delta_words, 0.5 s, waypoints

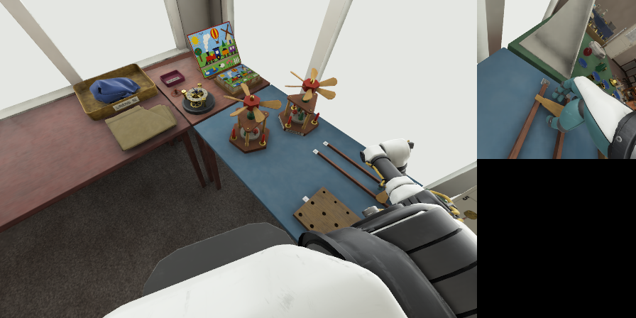R 613 709 298, 0 100 0, 59 0 -81, 40, tips 15 19 124, 23 74 125, 7 75 125, -10 40 66, -22 39 60. Base. Camera 732, 0 83 55, 100 0 0

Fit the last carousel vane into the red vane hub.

R near 1 tipaway 0 close 11t500506500i500496500m500493500r500500500l500500500 B500500500
